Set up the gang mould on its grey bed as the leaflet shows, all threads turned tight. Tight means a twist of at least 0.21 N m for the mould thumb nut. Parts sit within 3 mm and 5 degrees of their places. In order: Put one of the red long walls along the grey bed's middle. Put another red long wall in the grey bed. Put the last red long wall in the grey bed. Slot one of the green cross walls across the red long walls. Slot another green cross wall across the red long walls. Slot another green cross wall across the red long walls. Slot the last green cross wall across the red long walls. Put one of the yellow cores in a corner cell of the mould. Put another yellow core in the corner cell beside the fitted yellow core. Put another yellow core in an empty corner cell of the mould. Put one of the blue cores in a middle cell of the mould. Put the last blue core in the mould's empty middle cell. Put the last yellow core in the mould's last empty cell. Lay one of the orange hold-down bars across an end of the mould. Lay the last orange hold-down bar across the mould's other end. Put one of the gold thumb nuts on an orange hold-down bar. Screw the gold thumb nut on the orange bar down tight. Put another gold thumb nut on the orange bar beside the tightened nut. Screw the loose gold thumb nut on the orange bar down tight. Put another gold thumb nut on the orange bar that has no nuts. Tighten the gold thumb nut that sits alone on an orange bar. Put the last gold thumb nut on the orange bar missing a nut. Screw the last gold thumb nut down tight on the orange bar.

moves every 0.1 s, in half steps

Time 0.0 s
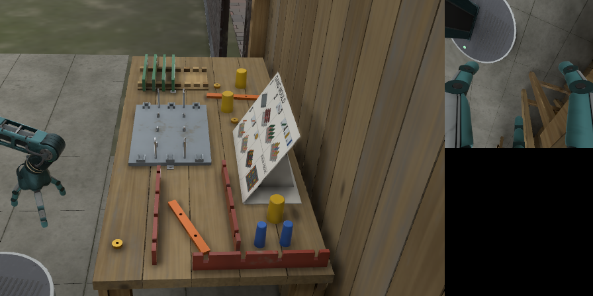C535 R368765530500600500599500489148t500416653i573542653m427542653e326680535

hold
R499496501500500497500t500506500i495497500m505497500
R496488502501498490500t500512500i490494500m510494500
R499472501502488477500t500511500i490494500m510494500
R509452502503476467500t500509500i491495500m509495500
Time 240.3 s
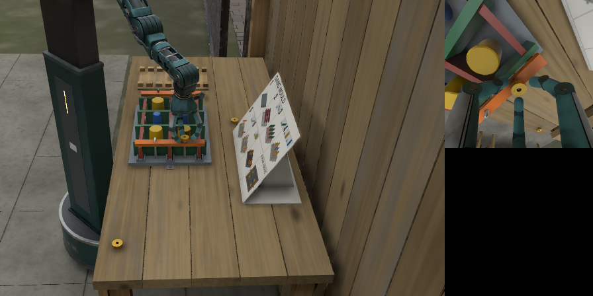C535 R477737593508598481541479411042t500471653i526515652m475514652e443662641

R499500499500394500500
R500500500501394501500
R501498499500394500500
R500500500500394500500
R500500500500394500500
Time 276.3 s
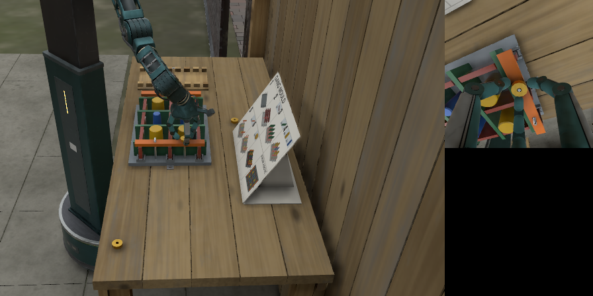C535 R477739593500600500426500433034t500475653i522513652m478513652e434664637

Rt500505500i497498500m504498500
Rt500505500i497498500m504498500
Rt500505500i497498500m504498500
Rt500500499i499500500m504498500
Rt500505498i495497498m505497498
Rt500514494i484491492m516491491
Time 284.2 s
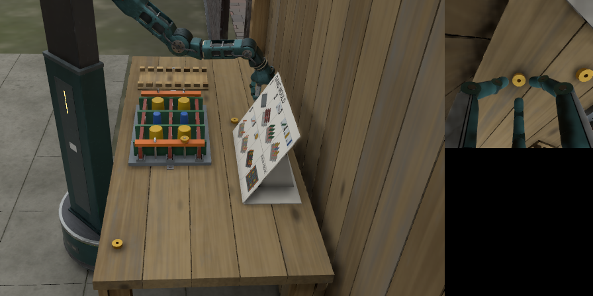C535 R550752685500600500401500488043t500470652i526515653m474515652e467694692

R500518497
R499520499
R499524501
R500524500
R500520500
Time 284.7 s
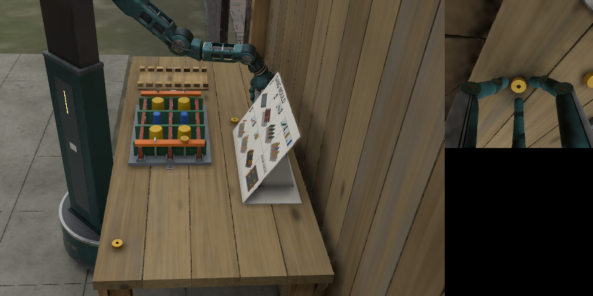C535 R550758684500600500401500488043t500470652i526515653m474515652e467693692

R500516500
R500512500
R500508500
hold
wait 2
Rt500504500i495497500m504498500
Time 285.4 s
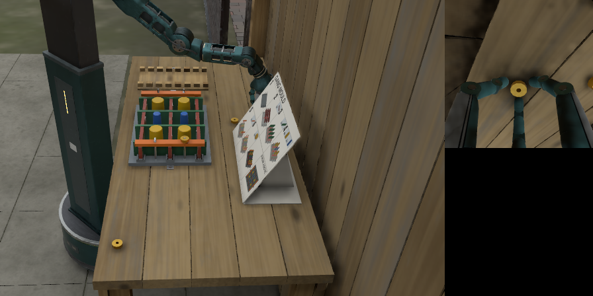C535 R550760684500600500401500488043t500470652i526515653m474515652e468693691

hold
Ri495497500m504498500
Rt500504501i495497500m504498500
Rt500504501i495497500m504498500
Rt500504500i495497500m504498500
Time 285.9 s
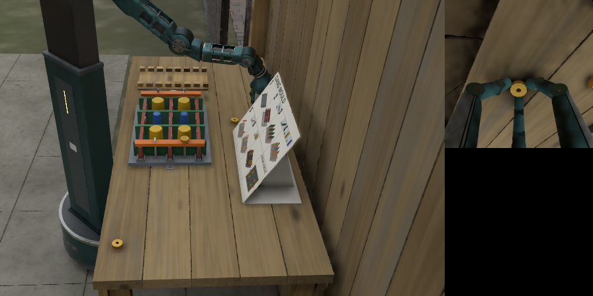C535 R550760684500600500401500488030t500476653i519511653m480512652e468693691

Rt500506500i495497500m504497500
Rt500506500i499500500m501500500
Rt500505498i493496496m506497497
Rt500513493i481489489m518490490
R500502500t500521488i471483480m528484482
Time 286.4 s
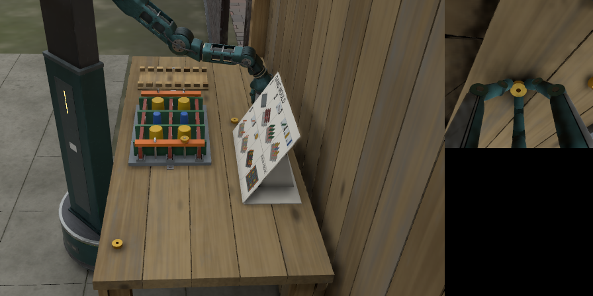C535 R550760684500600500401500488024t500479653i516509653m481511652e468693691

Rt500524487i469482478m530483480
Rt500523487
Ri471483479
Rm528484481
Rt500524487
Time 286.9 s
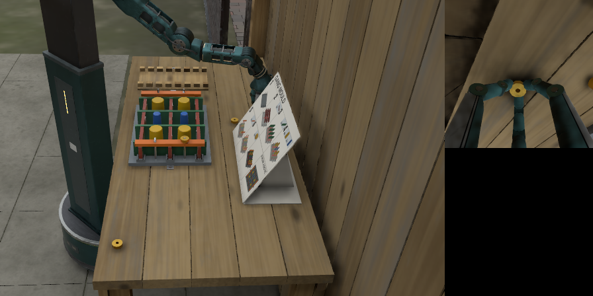C535 R550761684500600500401500488022t500480652i515509652m483510652e468693691

hold
R500496500
R500486500e500488500
R499474501e500474500
R499462501e500462500
R499454501e500458500
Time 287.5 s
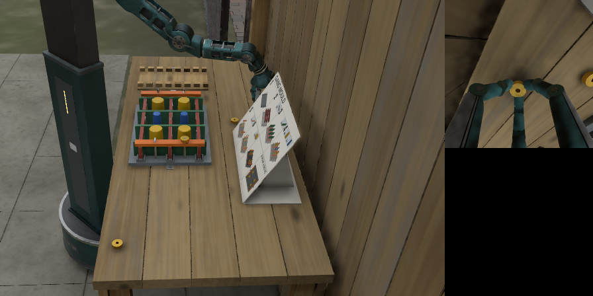C535 R550755684500600500401500488022t500480652i515509652m483510652e467688691

R500444500e499458499
R500448500e499460499
R499456499e500460500
R499460499e500458500
R500460500e501456499
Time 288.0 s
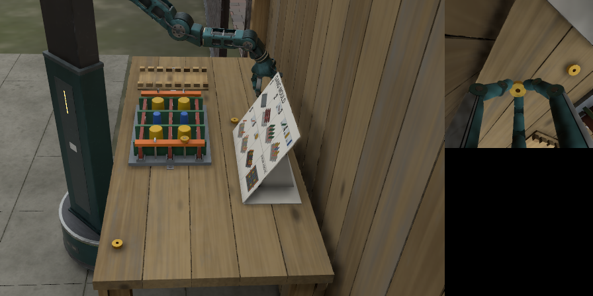C535 R550742684500600500401500488022t500480652i515509652m483510652e467677691

R500460500e501456499
R500456500e500458500
R500458500e500458500
R499458501e500458500
R499458501e500456500
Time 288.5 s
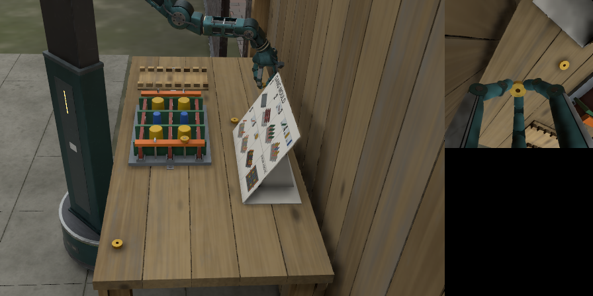C535 R550731684500600500401500488022t500480652i515509652m483510652e467665691

R500458500e501454499
R500464500e503454500
R500476500e503464500
R500490500
hold
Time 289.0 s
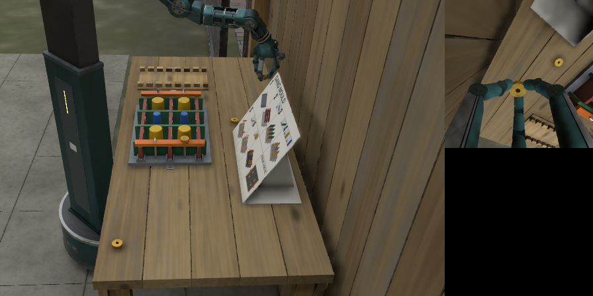C535 R550723684500600500401500487022t500480652i515509652m483510652e468655691

hold
hold
hold
R482496487500496500500
R466496469500494500500
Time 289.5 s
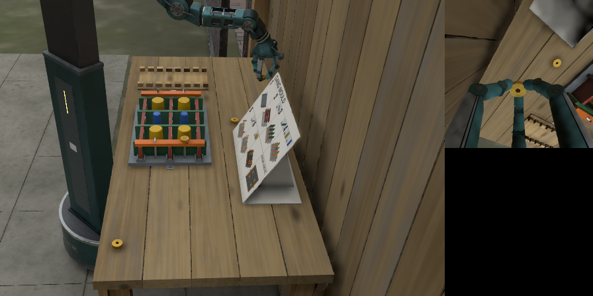C535 R548723682500600500401500486022t500480652i515509652m483510652e466657691

R447498449500490500500
R432498435500488500500
R418500423500484500500
R411500416501480501500
R409500412501478501500
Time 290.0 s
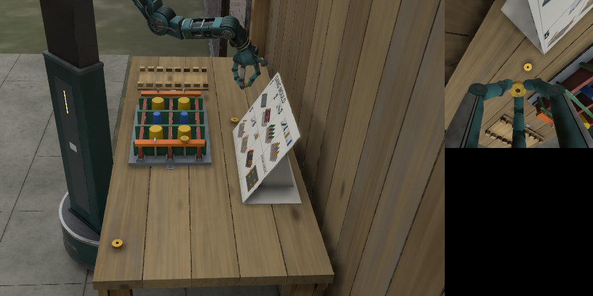C535 R527723663500600500404500471022t500480652i515509652m483510652e451670683

R409500412499480501500
R411500414499480501500
R410500415501480501500
R408498414501480501500
R408498414499482501500
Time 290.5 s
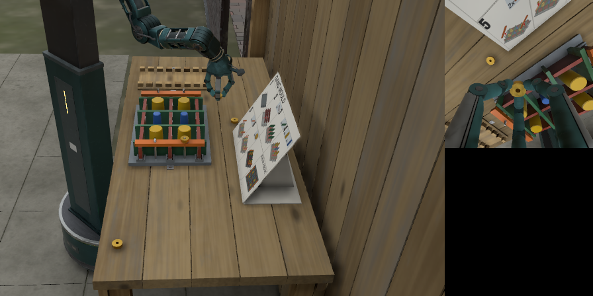C535 R503722639501600500411501454022t500480652i515509652m483510652e437675673

R409500412499486501500
R409500412500488503500
R409500412500488503500
R411500414500490500500
R410498415500494500500
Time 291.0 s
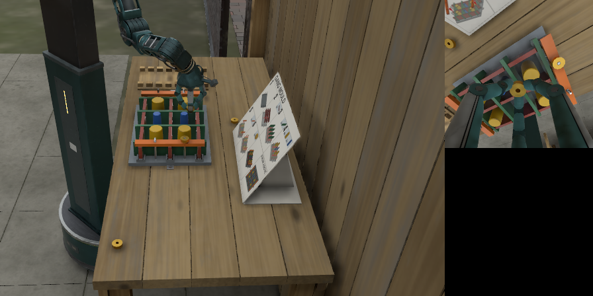C535 R478723615501600500417501445022t500480652i515509652m483510652e428673662

R408498414499494501500
R409502412
R412508415500498503500
R423520427
R438532441
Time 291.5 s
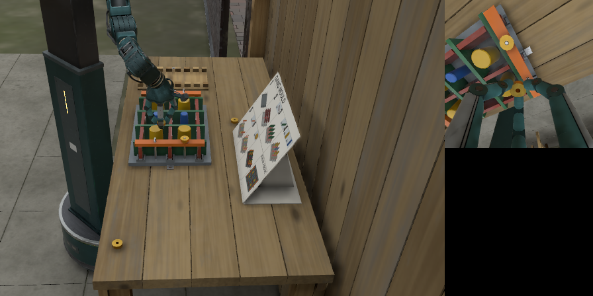C535 R455726593500600501418500442022t500480652i515509652m483510652e421665647

R463540466t500524486i472483480m527483482
R487538488
R499522499
R501506501
hold
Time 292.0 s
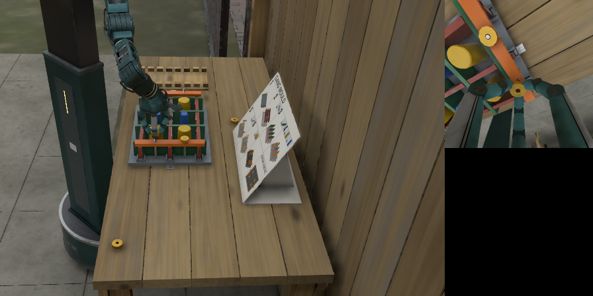C535 R452732590500600500418500442022t500480652i515509652m483510652e419661642

Ri472482480m527483482
Ri472482480m527483482
Ri472482480m527483482
Ri472482480m527483482
Ri472482480m527483482
Ri472482480m527483482
Ri472482480m527483482
R497500500i472482480m527483482
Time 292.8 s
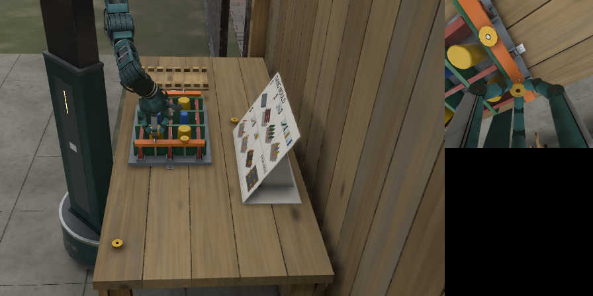C535 R452732590500600500418500443022t500480652i515509652m483510652e419662642

R497504500500500497500i472482480m527483482
R497508500498500496500i472482480m527483482
R497510500i472482480m527483482
R499510501i472482480m527483482
R500510500i472482480m527483482
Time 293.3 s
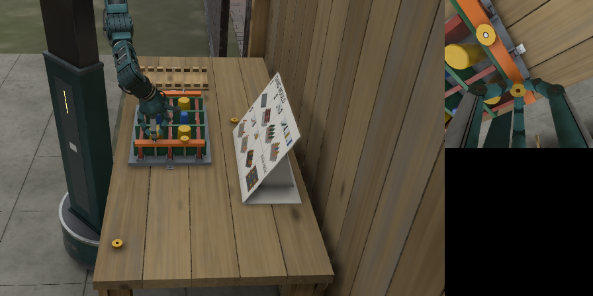C535 R451735590501600499418501443022t500480652i515509652m483510652e418662642

R500510500i472482480m527483482
R500510500i472482480m527483482
R500510500i472482480m527483482
R500508500i472482480m527483482
R500506500500502500500i472482480m527483482
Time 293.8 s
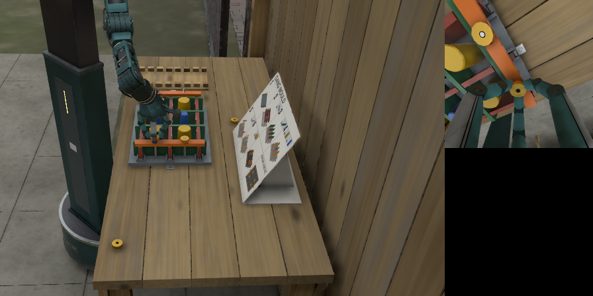C535 R451738590501600499418501443022t500480652i515509652m483510652e419661641

R500504500500516500500i472482480m527483482
R499502501500532500500i472482480m527483482
R499502501500540500500i472482480m527483482
R499502501500540500500i472482480m527483482
R500500500500526500500i472482480m527483482
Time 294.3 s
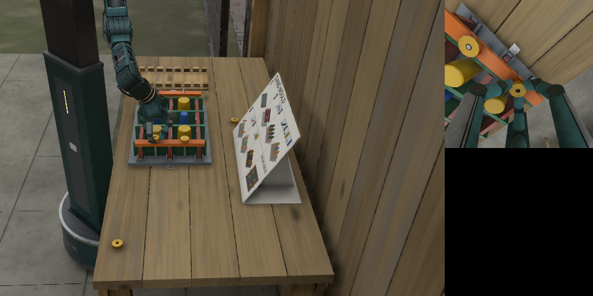C535 R451738590501600499405501469022t500480652i515509652m483510652e417667647

Ri472482480m527483482
Ri472482480m527483482
Ri472482480m527483482
R501502501t500519491i478486486m521487488
R500500503501498501500t500507497i492495496m508495496
R502498504502496504500t500499500i501500500m499500500
R502500504500492503500t500499500
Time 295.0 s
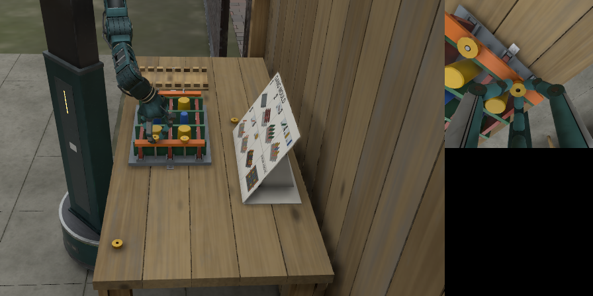C535 R451737590499600500405499469025t500479652i517510653m482510652e417667648

R500500503499484501500t500498500i501500500m499501500
R501500501500470503500t500498500i501500500m499501500
R501500501497454506500t500494500i505503499m495503500
R501498501492430512500t500494500i508504499m495503500
R503498503485410516500t500496500i508504499
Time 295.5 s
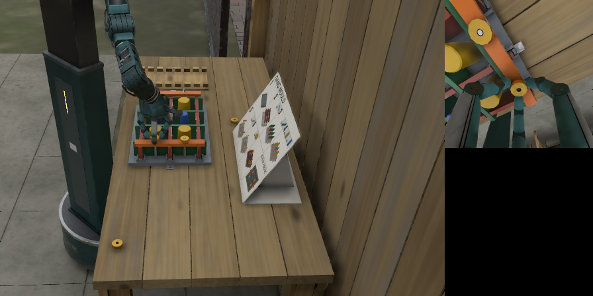C535 R451738591495600495423493437036t500473652i522513652m478513652e421662643

R503498503482400514500i504502500m497502500
R500498506483398509500
R497498503489400503500i499499500
R496498502496400502500
R499498499499398501500
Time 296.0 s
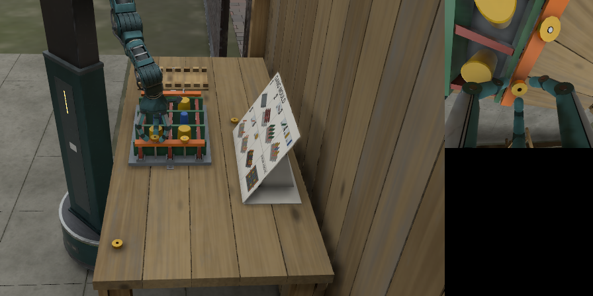C535 R451737591502598479506479402041t500472652i525515652m475515652e426662645

R499500499500400500500
R499500499500400500500
R499500499500398500500
R500500500500398500500
R500500500500398500500
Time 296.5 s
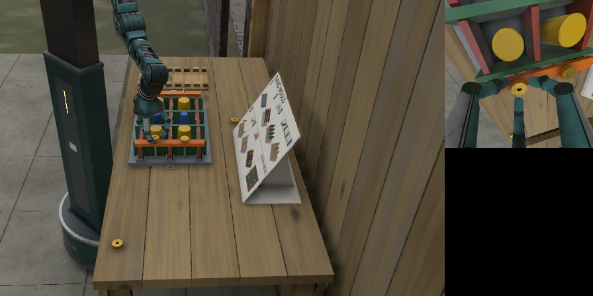C535 R451737591518598489583479448041t500472652i525514652m475515652e428662646

R500500497499398501500
R500500497499400501500
R501500499500400500500
R501500499500398500500
R501500499499398499500
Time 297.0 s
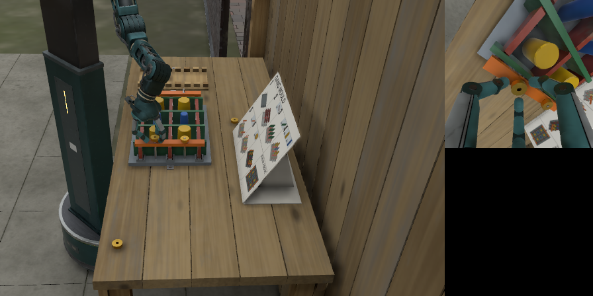C535 R451737590519598509590479538041t500472652i525514652m475515652e427666650

R501500501499400499500
R501500501500400500500
R501500499500398500500
R501500499499398499500
R501500501499402499500
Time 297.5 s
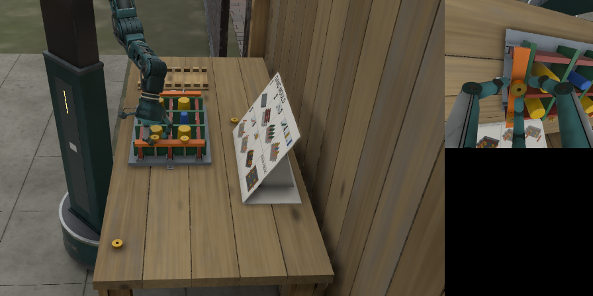C535 R452737590505598521521479595041t500472652i525514652m475515652e424670654

R500500500497418500500
R500500500499440501500
R500500500500466500500
hold
hold
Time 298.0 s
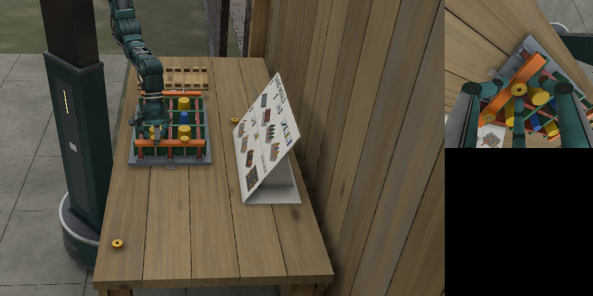C535 R452737590495598520475479595041t500472652i525514652m475515652e423671655

hold
R499500501500504500500t500505500i496498500m504498500
R499500501501508501500t500510500i491495500m509495500
R500500500501514501500t500511500i490494500m510494500
R500498500500522500500t500502500i498499500m502499500
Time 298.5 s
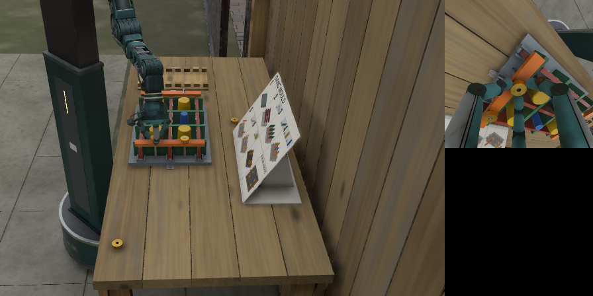C535 R452737590496598521481479596027t500479653i519511653m481511653e423671655

R499500501500540500500t500502498i498499498m503498498
R497502503500562500500t500505496i493496495m506496495
R494500503501586501500t500505497i495497497m505497497
R494500503501602501500t500505498i495497498
R497500503500612500500t500507497i494496497m506496497
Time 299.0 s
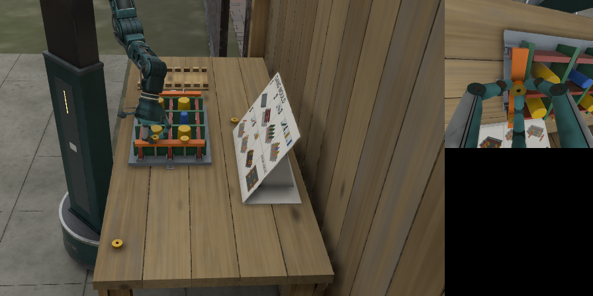C535 R451737591509598520543478588025t500479651i517510651m481511651e425670654

R500500503499614501500i494496497m508495496
R500500503501614501500t500508497i492495496m510494495
R500500503501612501500m510493495
R500500503500612500500
R500500503500614500500m510493495
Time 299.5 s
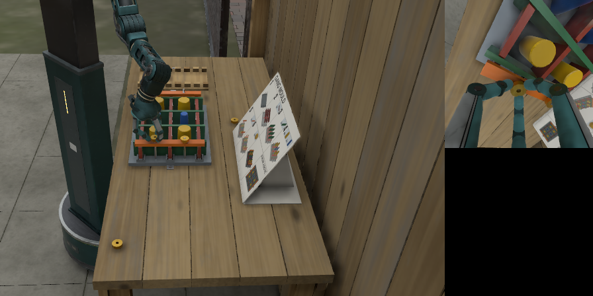C535 R451737591521598501598479505024t500479651i517510651m482511651e427665649

R501500501500614500500m510493495
R501498501501612501500
R501498501501612501500
R501500501500614500500
R500500500500614500500
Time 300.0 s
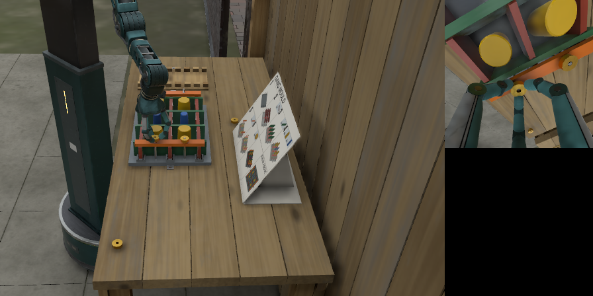C535 R452738591511598483552479417024t500480651i517510651m482511651e428661645

R500498500500614500500
R500498500500614500500
R501500499500614500500m510493495
R501500499500612500500m510493495
R500498500499610499500m510493495
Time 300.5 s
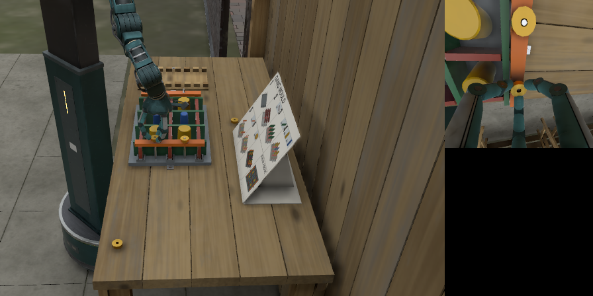C535 R452737591490598483453480414024t500480651i517510651m482510651e425663645

R500498500499594499500m510493495
R500500500500570500500m510493495
R499500501500538500500m509493495
Rm509493495
R499500501497502500500m509493495
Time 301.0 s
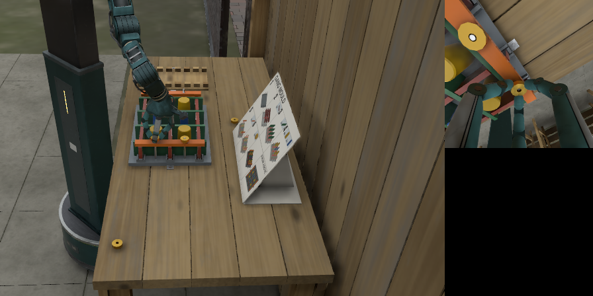C535 R452737591483598491416480449024t500480651i517510651m482510651e423666648

Rm509493495
R497500503499498501500t500506497i493497497m507494496
R497500503499492501500t500502499i498499499m502498499
R497500503499482501500t500499500i501500500m499500500
R497500503500460500500t500499500m499501500
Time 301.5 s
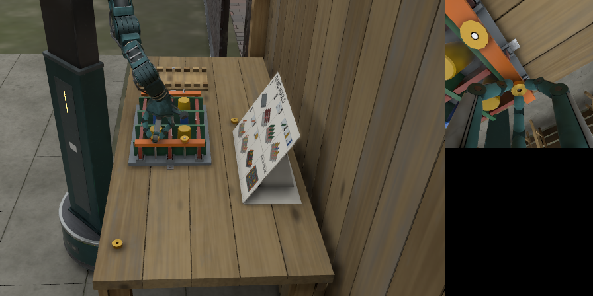C535 R452737591483598489419480445026t500479651i518511651m481511651e423666648

R496500502500438500500t500498500i501501500m498501500
R496500502499414499500t500498500i501501500m498501500
R497500500499396501500t500496500i503501500m497502500
R497498500499388501500t500497500m498501500
R497498500500386500500i502501499
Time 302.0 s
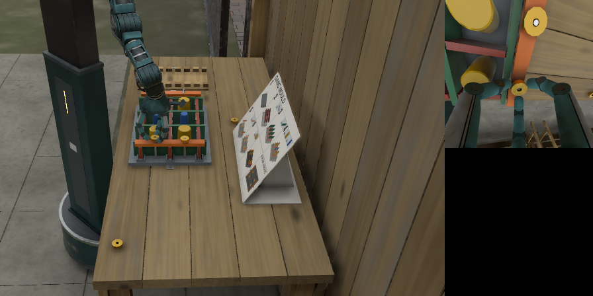C535 R451737591497598479485479403034t500475651i522512651m479512651e425662645

R499498499500386500500t500498500i502501500m498501500
R499498499500386500500t500498501i502501501m498501501
R499500499501386501500t500498501i502501501m497501501
R499500499500384500500t500498501
R501500499500384500500
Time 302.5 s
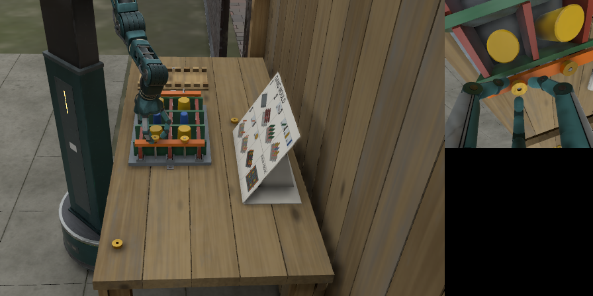C535 R451737591517598487578479441039t500472652i524514652m476514652e428662646

R500500500500386500500
R499500499500386500500
R499500499500386500500
R501500499500386500500
R503500500500386500500
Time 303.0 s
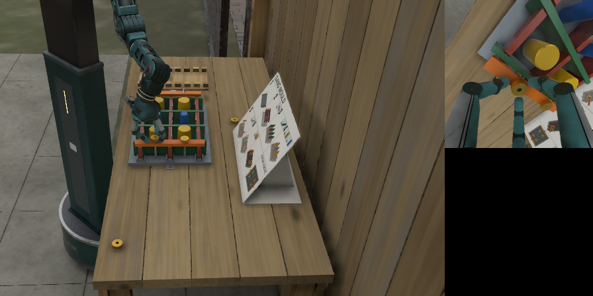C535 R451737590519598510589478541040t500472652i524514652m476514652e427666650

R503500500499386499500
R503500500499386499500
R501500499499386499500
R500500500500390500500
R500500500497408500500
